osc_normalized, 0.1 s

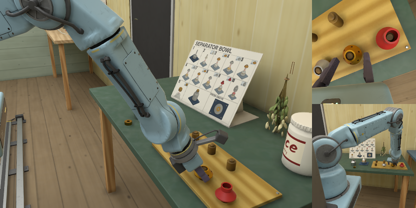R 631 -349 31, 54 -14 -83, -25 -97 0, 63. Base. Camera 287 -787 449, 40 83 -38, 90 -43 0

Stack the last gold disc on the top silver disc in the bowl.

[0.024, 0.006, -0.003, 0.000, -0.001, -0.007, -0.76, 0.000, 0.000, 0.000]
